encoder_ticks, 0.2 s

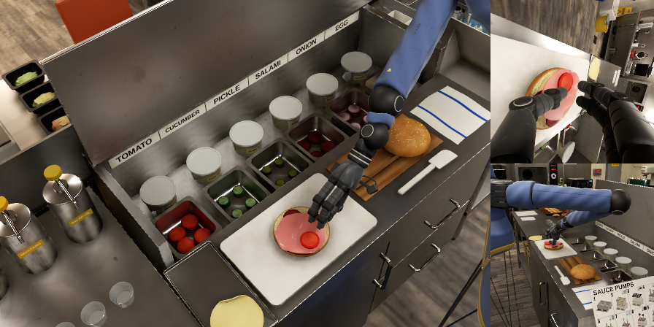R joints 90 58 -123 135 -9 -16 73, 562 -47 201, 29 74 -60, 22 56 80, 16, tips 0 -20 177, 15 19 179, -15 18 178. Torso joints 787. Base. Camera 379 702 1369, 30 -57 -77, -92 -39 -7
3070,2711,645,3588,1941,1861,2878,16,0,-20,177,15,19,179,-15,18,178,787,0,0,2048

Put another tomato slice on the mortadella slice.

3123,2680,649,3549,1877,1932,2911,26,0,-25,177,15,23,178,-15,23,178,789,0,0,2048
